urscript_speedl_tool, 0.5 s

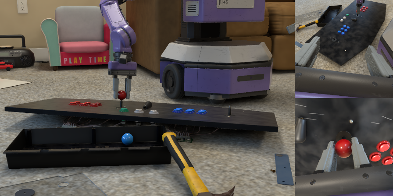R -95 294 1370, -4 99 -12, -96 -7 -26, 33. L 566 49 1472, -89 32 -33, -22 33 92, 94. Camera 389, 0 22 98, 100 1 0

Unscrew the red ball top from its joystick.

speedl(in_tool([-0.001, 0.001, 0.000, 0.01, 0.00, 0.00]), a=5) # right
rq_move(136) # right
speedl(in_tool([0.000, 0.000, 0.000, 0.00, 0.00, 0.00]), a=5) # left
rq_move(0) # left
